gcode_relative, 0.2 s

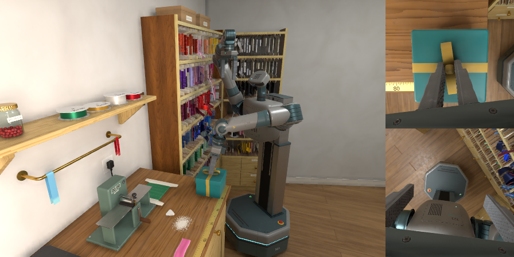R 351 2 564, 0 0 -100, 0 -100 0, 128. L 679 378 118, 15 -13 -98, -60 -80 1, 17. Camera 1212 1344 727, -38 -87 -32, -91 41 -2

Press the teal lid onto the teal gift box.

T2 G91 G1 X-0.8 Y0.1 Z-9.2 A0.0 B0.0 C0.0 S11.7
